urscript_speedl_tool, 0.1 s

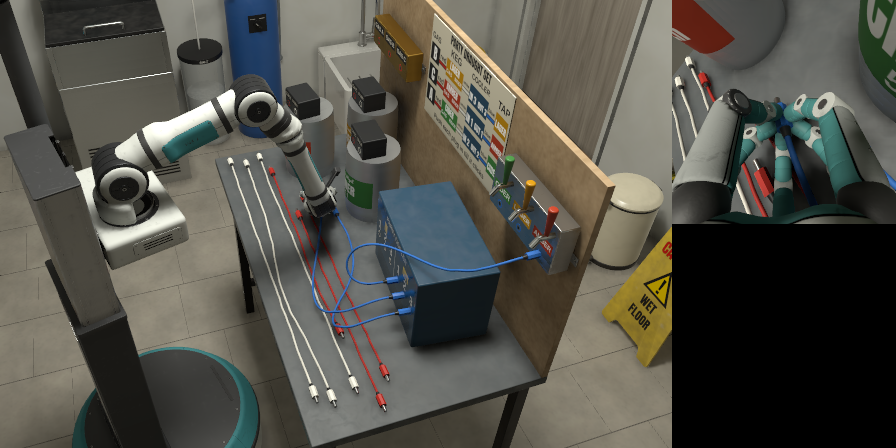R -52 1413 1656, -6 61 79, 9 80 -60, 12, tips 0 -16 142, 14 -5 141, 9 10 141, -8 10 141, -13 -5 141. Base. Camera 1452, 0 68 74, 100 0 0

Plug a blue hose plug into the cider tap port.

speedl(in_tool([0.001, -0.035, -0.032, 0.00, 0.00, 0.00]), a=5)
rq_move(255)
set_thumb([0.000, -0.034, 0.026])
set_index([0.047, -0.010, 0.048])
set_middle([0.028, 0.045, 0.054])
set_ring([-0.027, 0.045, 0.056])
set_little([-0.046, -0.019, 0.047])
set_base([0.000, 0.000, 0.00])
